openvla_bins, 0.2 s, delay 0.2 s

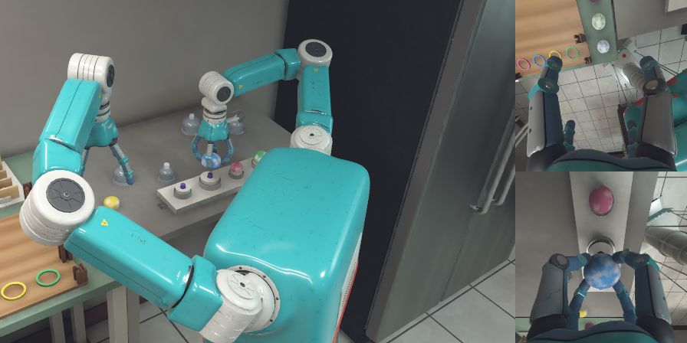R -125 -35 1650, -10 82 57, -12 55 -82, 46, tips 0 -28 123, 30 0 123, 0 32 123, -30 0 123. L -322 -3 1224, -9 82 57, 33 -51 79, 126, tips 0 73 123, 73 0 123, 0 -73 123, -73 0 123. Base. Camera 1023, 10 -82 -57

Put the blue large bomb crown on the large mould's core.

127 137 134 128 128 128 63 128 128 128 128 128 128 128 128 128 128 128 128 128 128 128 128 128 128 255 128 128 128 128 128 128 128 128 128 128 128 128 128 128 128
